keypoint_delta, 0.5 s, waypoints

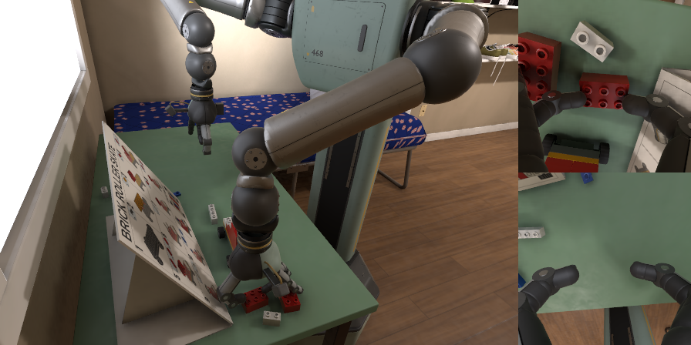R -141 394 802, -1 100 0, -32 0 95, 49, tips 0 -34 130, 23 102 129, 0 32 131, -23 101 130. L 15 512 393, 3 100 2, -90 3 -44, 34, tips 0 26 127, 23 -90 139, 0 -25 129, -23 -89 140. Base. Camera 530, 3 50 86, 100 -5 0

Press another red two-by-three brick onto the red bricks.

R500500500498500503501500495t500500500i500500500m500500500r500501499 L501500500514499507486499494t500491498i500501500m500518493r500511506 B500500500
